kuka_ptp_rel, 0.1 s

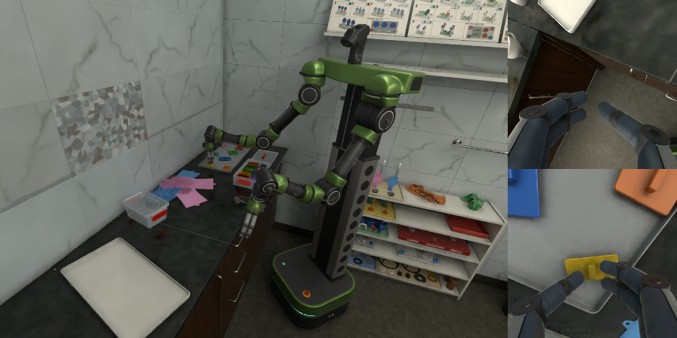R joints 38 31 65 -34 -77 -118, 519 -641 40, 0 2 -100, 15 99 2, 19, tips 0 -19 145, 12 17 146, -12 17 146. L joints 1 23 95 19 -109 64, 666 230 149, 47 28 -84, -34 -82 -47, 12, tips 0 15 145, 12 -14 147, -12 -14 146. Torso joints 688. Base. Camera 1040 962 866, -42 -78 -46, -89 45 6

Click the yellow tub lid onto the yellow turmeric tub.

R: PTP_REL {A1 0.02, A2 -0.01, A3 -0.12, A4 -0.02, A5 0.12, A6 0.06}
R: GRIP(19.1)
